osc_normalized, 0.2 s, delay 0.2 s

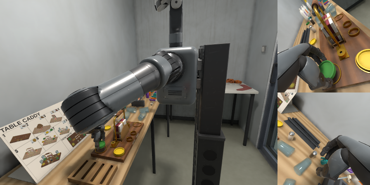R 441 -448 235, 0 0 -100, 98 18 0, 34, tips 17 22 123, 26 72 125, 6 72 124, -13 40 67. L 459 140 68, -1 -1 -100, -24 97 0, 51, tips 17 -12 123, 27 -80 125, 6 -80 125, -13 -42 57. Base. Camera 15 722 545, 30 -91 -27, -95 -29 -6

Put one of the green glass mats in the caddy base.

[0.000, 0.000, 0.000, 0.000, 0.000, 0.000, 0.30, 0.000, 0.000, 0.000, 0.000, 0.000, 0.000, 0.000, 0.000, 0.000, 0.000, 0.000, 0.000, 0.001, 0.001, -0.051, 0.000, 0.000, 0.000, 0.26, 0.000, 0.000, 0.000, 0.000, 0.000, 0.000, 0.000, 0.000, 0.000, 0.000, 0.000, 0.000, 0.000, 0.000, 0.000]
